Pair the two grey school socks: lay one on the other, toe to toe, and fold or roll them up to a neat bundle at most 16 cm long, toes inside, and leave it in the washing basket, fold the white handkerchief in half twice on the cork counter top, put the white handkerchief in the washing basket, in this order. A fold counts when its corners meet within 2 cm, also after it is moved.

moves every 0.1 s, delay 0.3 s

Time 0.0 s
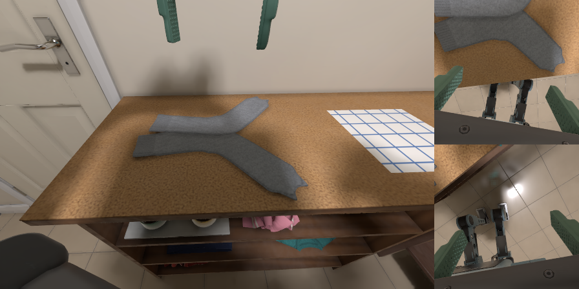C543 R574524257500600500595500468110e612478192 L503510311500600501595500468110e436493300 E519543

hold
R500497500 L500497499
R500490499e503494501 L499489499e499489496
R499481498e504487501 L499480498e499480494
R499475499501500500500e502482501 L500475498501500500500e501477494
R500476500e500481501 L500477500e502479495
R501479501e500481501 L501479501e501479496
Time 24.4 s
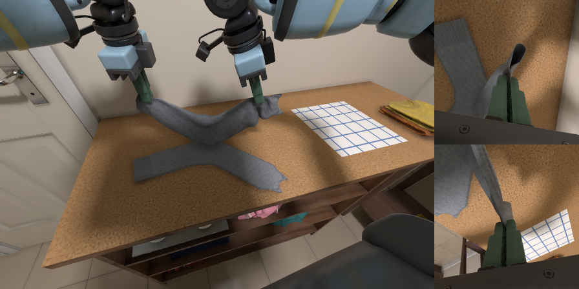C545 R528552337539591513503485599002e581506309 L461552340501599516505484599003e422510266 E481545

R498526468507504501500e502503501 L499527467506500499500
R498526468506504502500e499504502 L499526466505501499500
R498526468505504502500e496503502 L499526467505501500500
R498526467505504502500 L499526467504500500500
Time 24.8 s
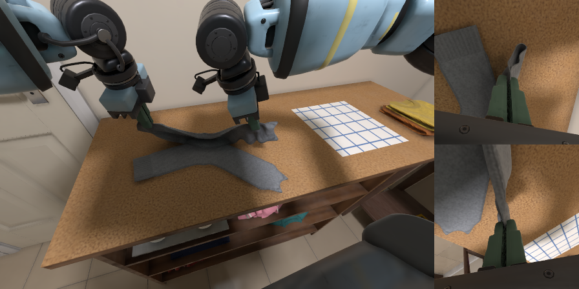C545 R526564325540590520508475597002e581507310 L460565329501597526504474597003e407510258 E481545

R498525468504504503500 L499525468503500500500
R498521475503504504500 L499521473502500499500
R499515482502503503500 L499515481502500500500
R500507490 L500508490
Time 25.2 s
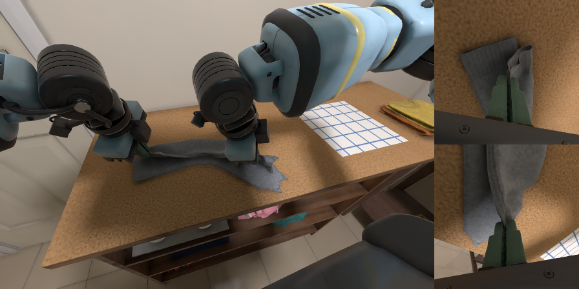C545 R525576311538589525514468594002e579510311 L460576315501595532505468594003e397512252 E481545

R500502497
hold
hold
hold
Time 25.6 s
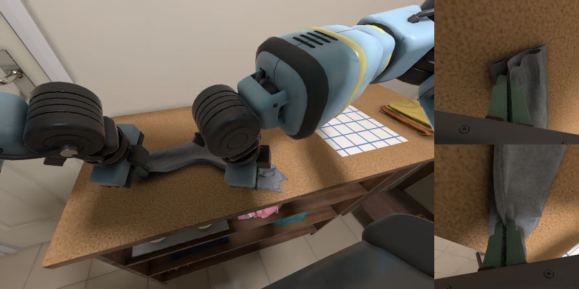C545 R525580306536590525518467593002e578511312 L459580309501594534504466594003e395513250 E481545

hold
R500500500500500500540 L500500500500500500538
R500500500500500500540
R500500500501500500540
R500500500501500500536
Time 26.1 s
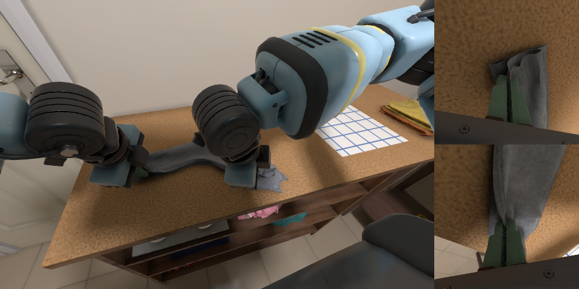C545 R525580306536590525517467593009e578511312 L459580309501594534504466594004e395513250 E481545

R500500500500500500500
hold
hold
hold
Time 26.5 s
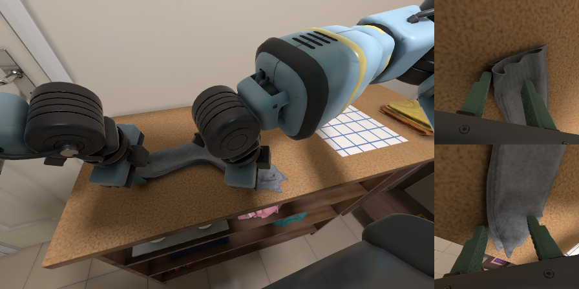C545 R525580306536590526517466593059e578511312 L459580309501594534504466594041e395513250 E481545

R500498499 L500498499
R500494496 L499494496
R499486493 L499486493
R499477491 L500477491
R501478492500505501500 L491474490499498499500
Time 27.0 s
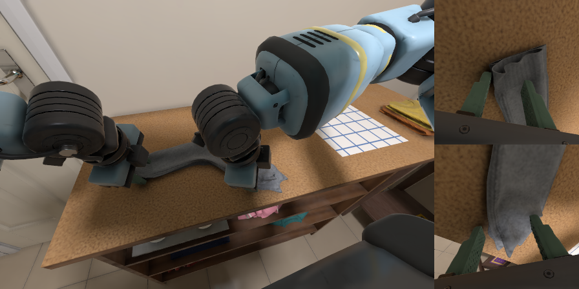C545 R525579305536590525518467593060e578510312 L459579308501594534504466594041e394512249 E481545

R504489496501513504500e508492495 L476479488497495499500
R505497500502520506500e512496496 L465483487495493500500e479505478
R505500501502523507500 L460484487494491500500
R506500501502524507500 L458484486493491499500e479509475
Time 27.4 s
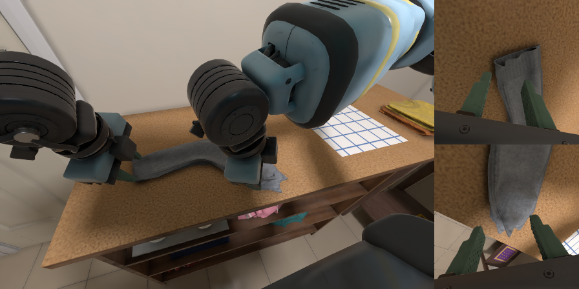C545 R526571302536591523527467590060e579506310 L454569304501595532501468595041e390509243 E481545

R506500501502524508500 L458483486494491499500e480512476
R505500501502524508500 L458483486494491500500
R505500501501523507500 L458483486494491500500
R505499501501523507500 L463485487494492500500
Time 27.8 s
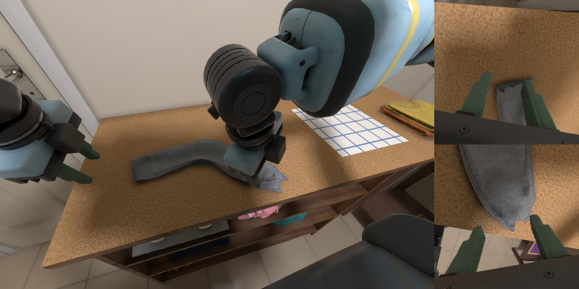C545 R528571303531594513561469573060e586506309 L436562298499597524488476596041e381513232 E481545

R505499501502524507500 L472489490495493500500
R505500501502524507500e519510498 L483493494
R505500501502523507500e519512498 L493497498499498501500
R505499502502523507500
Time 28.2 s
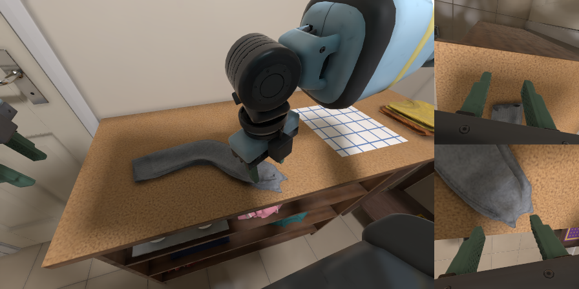C545 R530571303524597505586476546060e594508307 L420556292497599515476485596041e376515223 E481545

R505499502502523508500e521513496 L500500500500500500500
R504499502502524508500e520516497 L500500500
R504500502502524507500e517510495
R504499502502523507500e518504492
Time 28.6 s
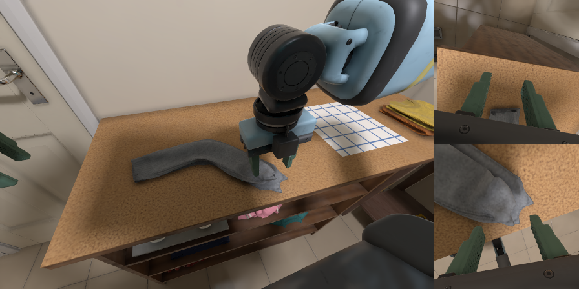C545 R532570304514599501598486512060e602513306 L418555291496599514474485595041e376515222 E481545

R505499502502523507500e519505491
R505499502502524507500e518512493
R505499503502524507500e518513493
R504500503502521507500
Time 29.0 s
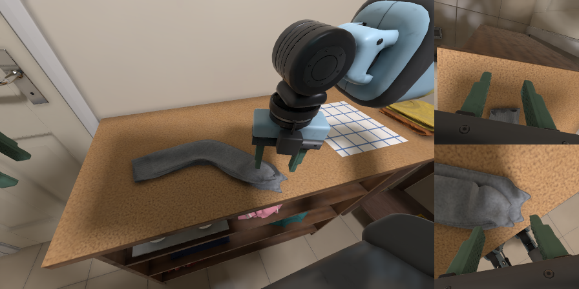C545 R534570305503600501597498476060e611516303 L418555291496599514474485595041e376515222 E481545

R503500502502516505500
R502500501501510503500
hold
hold
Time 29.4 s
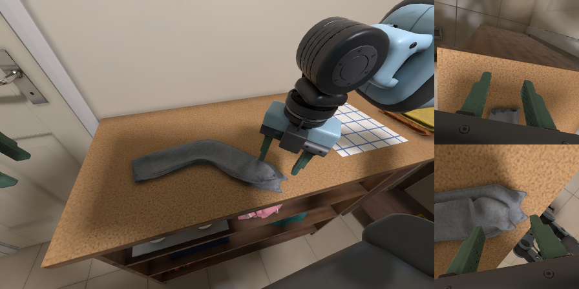C545 R536570306493600504584508447060e617520300 L418555291496599515474485595041e376515222 E481545

hold
R498509501
R494526501
R492533502
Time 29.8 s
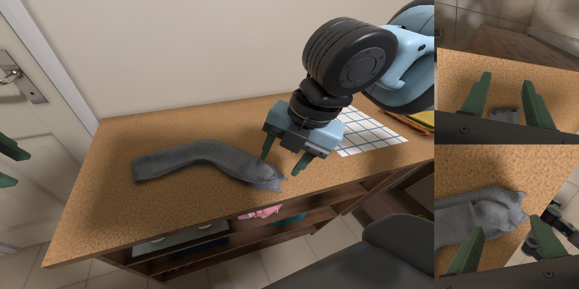C545 R536570306492600505582509444060e618521299 L418555291496599514474485595041e376515222 E481545

R493529502
R495519500
R498509500
R500504500
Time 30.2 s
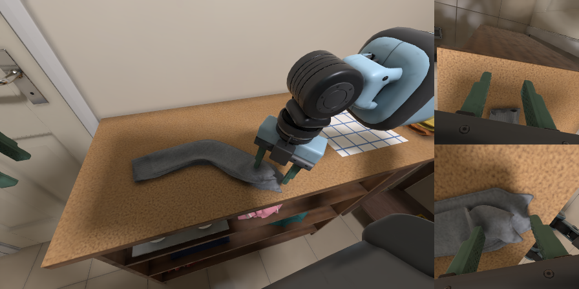C545 R533581307492600504582509444060e615525302 L418555291496599514474485595041e376515222 E481545

R500503500
hold
R500504500
hold
hold
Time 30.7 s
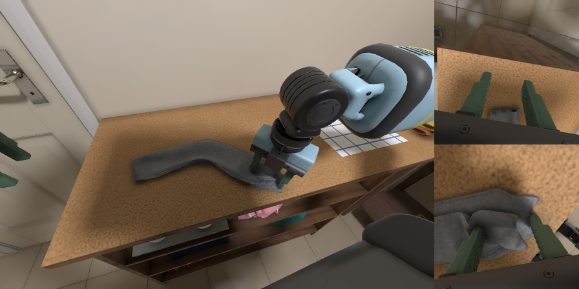C545 R533584307493600504583509444060e614526303 L418555291496599515474485595041e376515222 E481545

R499503500500500500460
R495503503500500501460
R490502508501500501460
R490502508501500501490
R495502504500501500490
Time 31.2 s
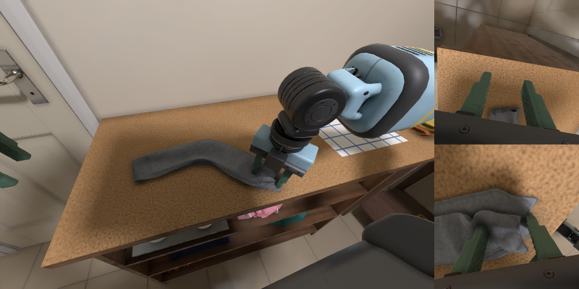C545 R532584307493600504583508444037e613526304 L418555291496599515474485595041e376515222 E481545

R499502501500501500491
R500502500500500500492
hold
hold
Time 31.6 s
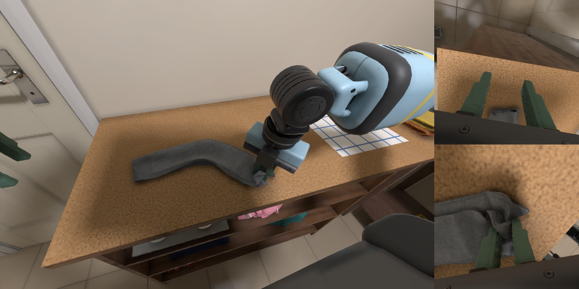C545 R529584309493600504582509444008e611526305 L418555291496599514474485595041e376515222 E481545

R500494500
R498485500
R494475501500497499500
R491468500500494498500
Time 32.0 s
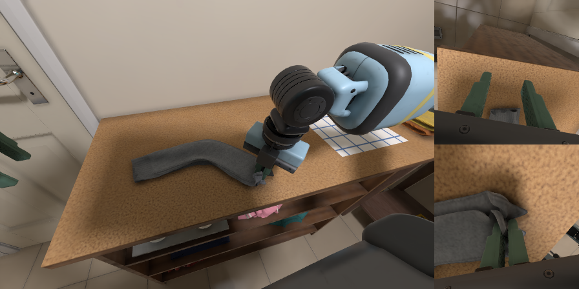C545 R529583309493600504582509444006e611526305 L418555291496599514474485595041e376515222 E481545

R489468500499493498500
R489473500499494498500
R494484500e491489501
R498494500500499499500e498492499
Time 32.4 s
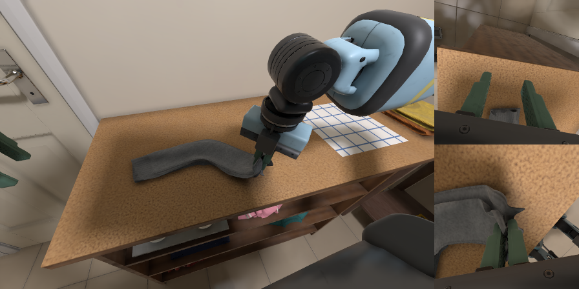C545 R526571309494600503586507450006e607520306 L418555291496599514474485595041e376515222 E481545

R500500500e499498500
hold
hold
hold
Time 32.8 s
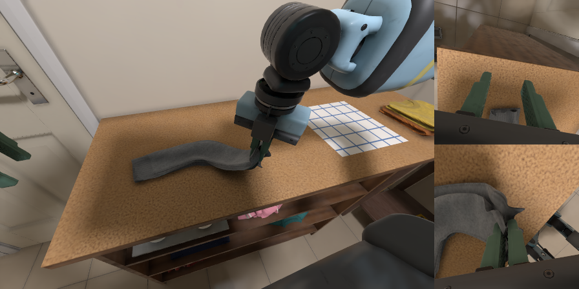C545 R524567309496600503588505453006e604517307 L418555291496599514474485595041e376515222 E481545

R488492503499492498500
R475485507497484495500
R467483508496480493500
R464485509497478492500
R463489510498478492500
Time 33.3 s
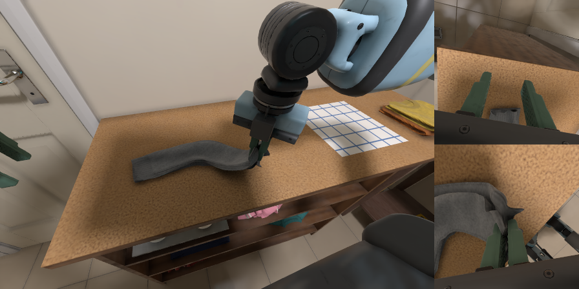C545 R520564310498600502592503460006e596515309 L418555291496599514474485595041e375515222 E481545

R462494510499478492500e447492504
R460503511501478492500
R459510511503478493500
R460517511503478493500
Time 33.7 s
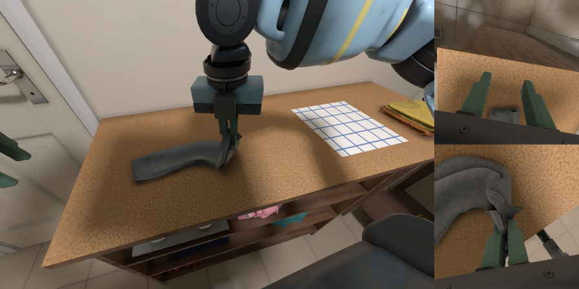C545 R507559313509600498599491487006e579512312 L418555291496599514474485595041e376515222 E481545

R463521511503480492500
R464527510502485492500
R465530509502490493500
R473527507501494494500e461514490
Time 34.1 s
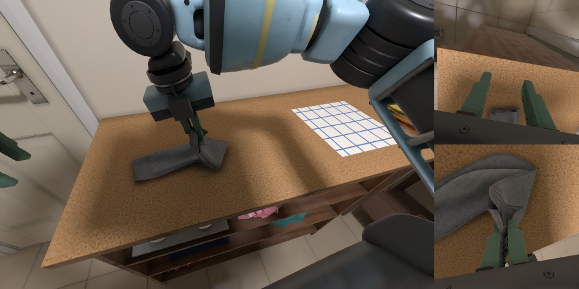C545 R487564318521597507595477523005e550514312 L418555291496599514474485595041e376515222 E481545

R482521505501496496500
R491511503501497498500
hold
R500500501
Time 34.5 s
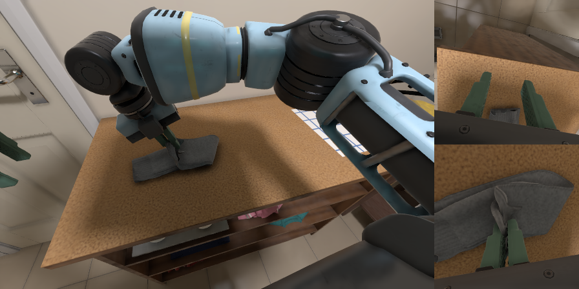C545 R474575322531594512587467536005e534520308 L418555291496599514474485595041e376515222 E481545

hold
hold
R500500500500500500540
R500500500500500500540
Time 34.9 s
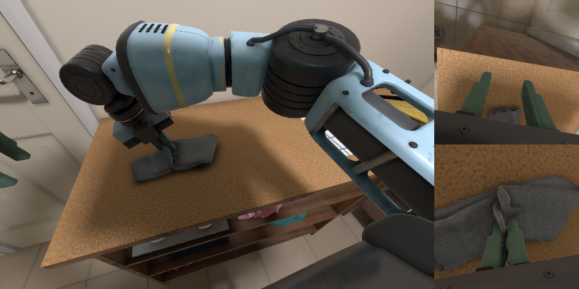C545 R472577322531594514586466537005e532521307 L418555291496599514474485595041e376515222 E481545

R500500500500500500540
R500500500500500500528
hold
hold
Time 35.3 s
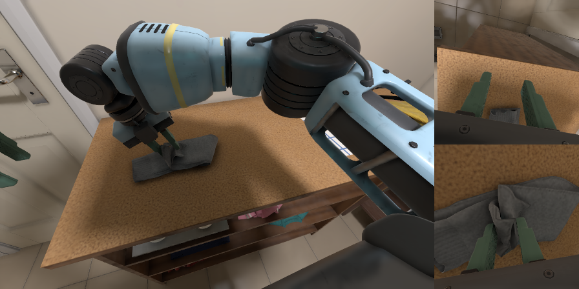C545 R472577322531594514586466537041e532521307 L418555291496599514474485595041e376515222 E481545

hold
R498497499
R496493498
R491487496e491487491
R487480494e487483487
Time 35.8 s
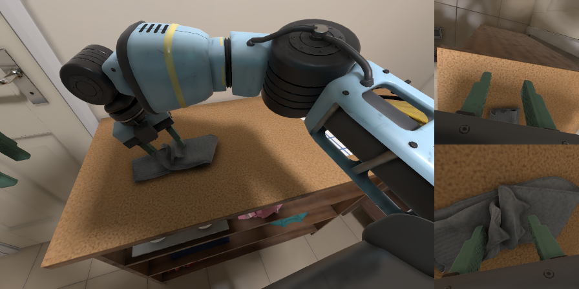C545 R472577322531594514586466537055e532521307 L418555291496599514474485595041e376515222 E481545

R477484490498500506500e489491490
R467495485494501515500e495500497
R467501485493501517500
R472501488494500514500
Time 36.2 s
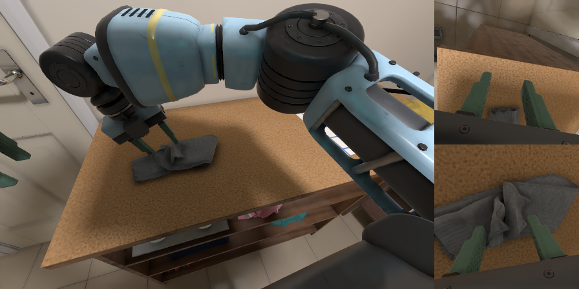C545 R468570320530594513587467537055e527516303 L418555291496599514474485595041e376515222 E481545

R483501492496500508500
R493501497499500503500
hold
hold
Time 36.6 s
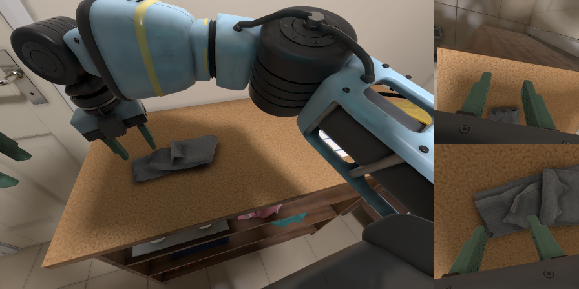C545 R455570314510599504592490539055e526519303 L418555291496599514474485595041e376515222 E481545

R507505504500500501500
R512511507499500502500
R515519509499500502500
R514524509499500502500
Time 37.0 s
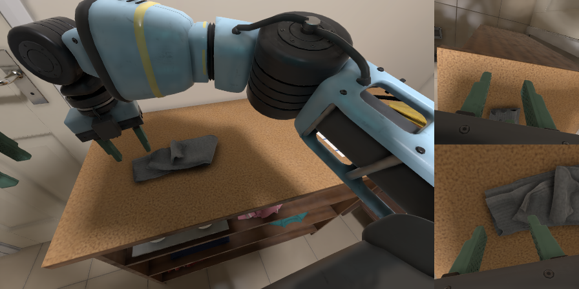C545 R454571314508600504592491539055e526519303 L418555291496599514474485595041e376515222 E481545

R509521506e512507507
R504515502499500501500 Le501498500
R501507500
R500502500
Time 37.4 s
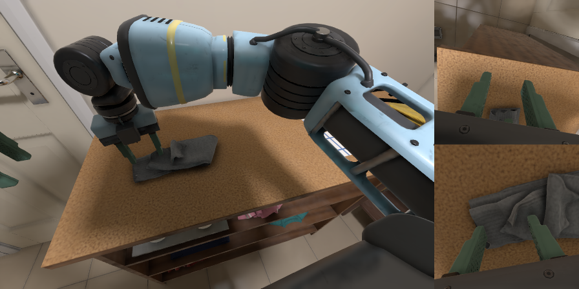C545 R460579318505600502592495539055e535523309 L418555291496599515474485595041e376515222 E481545

hold
hold
hold
R506499502500500501490
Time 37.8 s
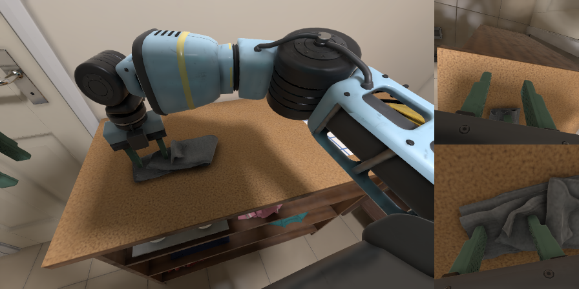C545 R460582318504600502592495539055e535523309 L418555291496599514474485596041e376514222 E481545

R510499505499500502490
R509499505499500503490
R505500502499500503490
R502500500499500502490
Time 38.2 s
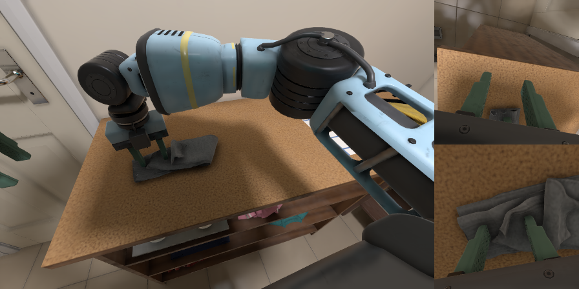C545 R463582319503600501592497539045e538523311 L418555291496599514474485595041e376514222 E481545

R500500500499500501490
R500500500500500500490
R500500500500500500490
R500500500500500500491
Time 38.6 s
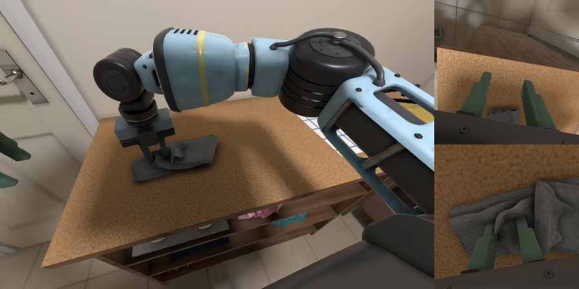C545 R464582319500600500592500539025e541524312 L418555291496599514474485595041e376514222 E481545

R500500500500500500493
R500500500500500500495
hold
R501497500500500501500
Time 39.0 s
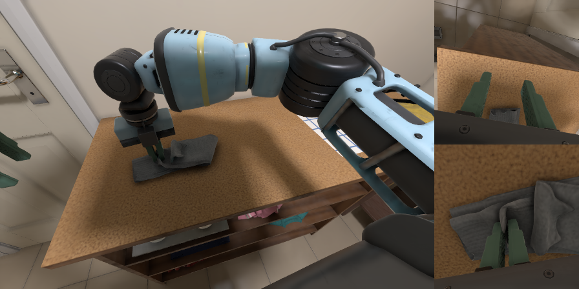C545 R464582319500600500592500539006e541524312 L418555291496599514474485595041e376514222 E481545

R503492501499500503500
R505487503497500507500
R507483503496500510500
R508484503496500510500
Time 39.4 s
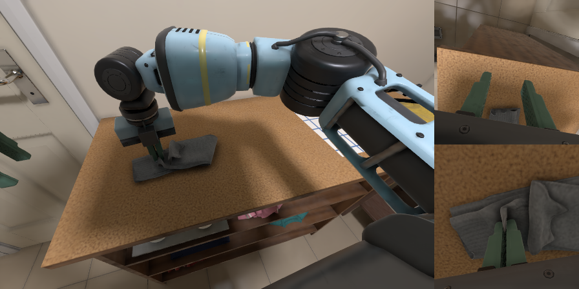C545 R464580319498600499592502539003e543523312 L418555291496599514474485595041e376514222 E481545

R507488503496500508500
R505493502497500505500
hold
R500500500500500501500
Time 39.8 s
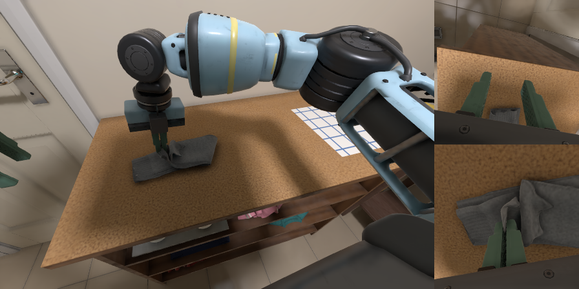C545 R467574321484598493590517539003e553523315 L418555291496599514474485595041e376514222 E481545

hold
hold
hold
R506497502498500505500
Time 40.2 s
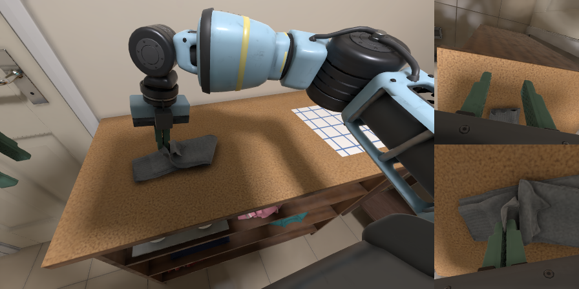C545 R468573321481598493590520539003e555524315 L418555291496599514474485595041e376514222 E481545

R512494505495500510500
R519495508493500515500
R522499509492500518500
R522506509492500520500
R519511508492500519500e543528498
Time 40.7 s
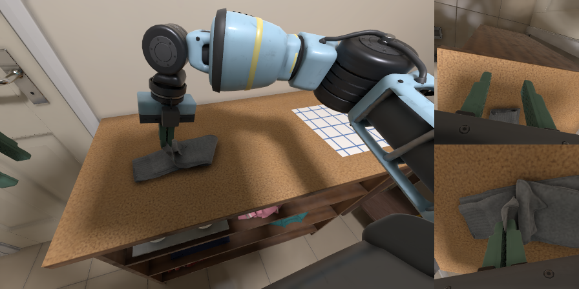C545 R471571323472595488587531538003e566528317 L418555291496599515474485595041e376514222 E481545

R515512506494500514500
R510510504496500509500
R504506502498500504500
R501502501499500501500
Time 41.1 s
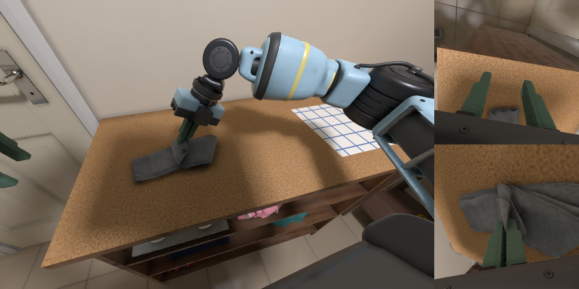C545 R480574327447582478575558532003e585540317 L418555291496599515474485595041e376514222 E481545

hold
hold
R501499500500500500540
R502498501500500500540
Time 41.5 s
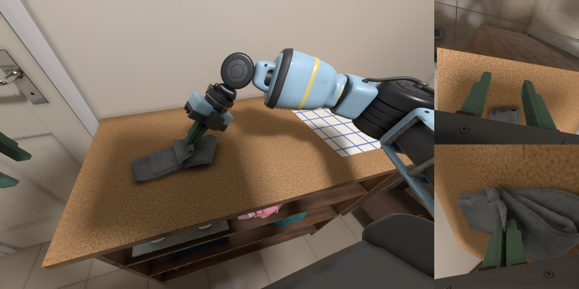C545 R482576327442578475571563531003e587542316 L418555292496599514474485595041e376514222 E481545

R505496502500500500540
R508494503500500500531
R511487504
R510480504501500499500
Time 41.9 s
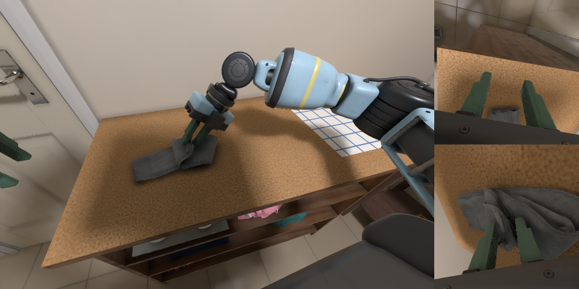C545 R483576328442578475571563531031e588542316 L418555292496599514474485595041e376514222 E481545

R499480500504500491500
R484485494507500483500
R474488489509500478500
R470490487509500477500e439461499
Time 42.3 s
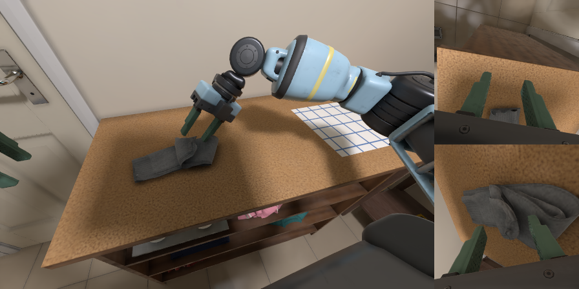C545 R486568329446581477575558532055e588537316 L418555291496599514474485596041e375514222 E481545

R465497484509500478500
R461505481510500479500
R459510479509500480500
R460512479508500481500
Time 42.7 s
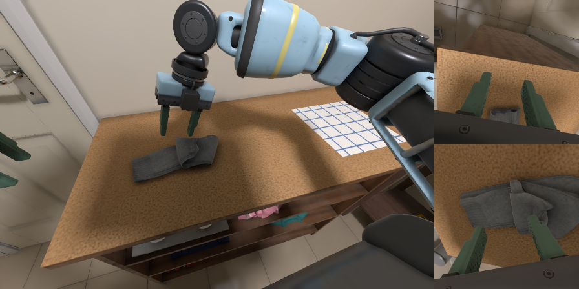C545 R473564323476597489589526538055e562521316 L418555291496599514474485596041e376514222 E481545

R467511483506500485500e440495474
R476508488504500490500
R488504494
R496502498501499499500
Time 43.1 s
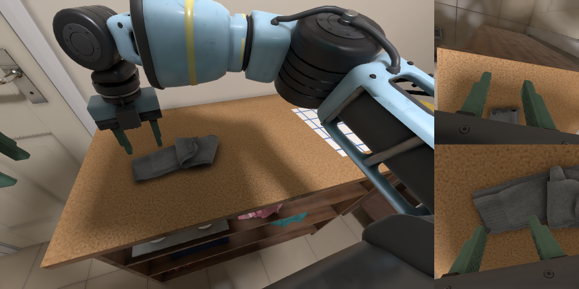C545 R457569314504600501592496539055e532518306 L418555291496599514474485595041e376514222 E481545

R500500500
hold
hold
hold
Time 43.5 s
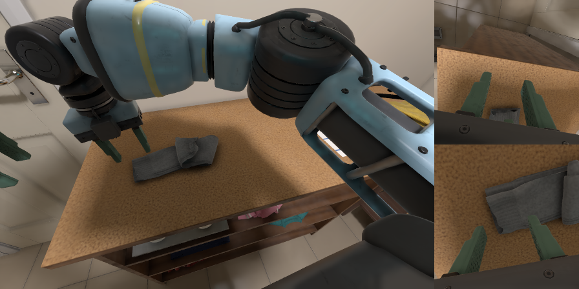C545 R454570313508600504591491539055e526518303 L418555291496599514474485596041e376514222 E481545

R500509500
R500524500
R500531500
R501527501
R501518500
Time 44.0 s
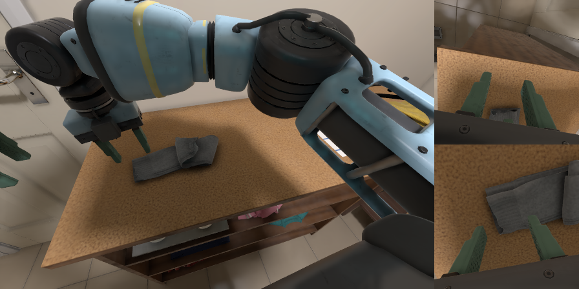C545 R454573313508600504591491540055e526521304 L418555291496599514474485595041e376514222 E481545

R500509500
R500505500
R500504500
hold
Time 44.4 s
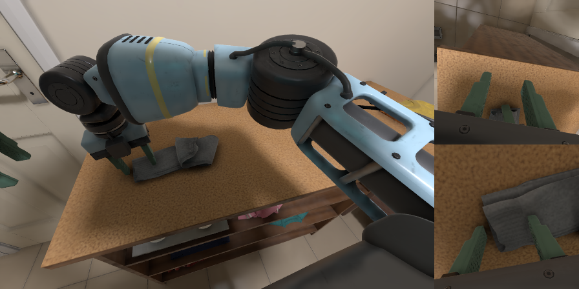C545 R454583313508600504591491540055e527525305 L418555291496599514474485595041e376514222 E481545

hold
R504502502500501500460
R510502504500501500460
R512502505500500499460
